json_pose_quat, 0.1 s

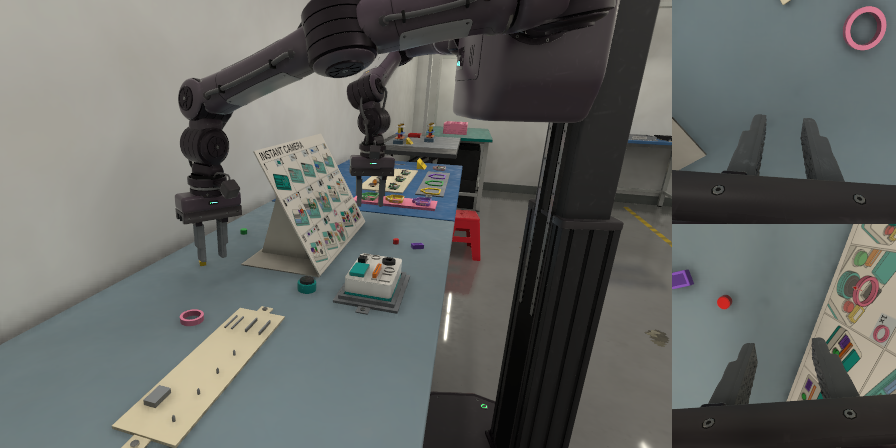R 289 -242 110, 0 0 -100, 100 10 0, 46. L 608 90 83, 0 0 -100, 78 63 0, 30. Base. Camera 349 836 391, 3 -95 -31, -100 -3 3
{"right": {"position": [0.289, -0.242, 0.110], "rotation": [0.001, -0.671, -0.742, -0.001], "gripper": 0.046}, "left": {"position": [0.608, 0.090, 0.083], "rotation": [0.001, 0.431, 0.902, -0.001], "gripper": 0.030}, "base": [0.000, 0.000, 0.000]}

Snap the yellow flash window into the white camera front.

{"right": {"position": [0.288, -0.242, 0.110]}, "left": {"position": [0.607, 0.090, 0.084]}, "base": [0.009, 0.005, -0.036]}
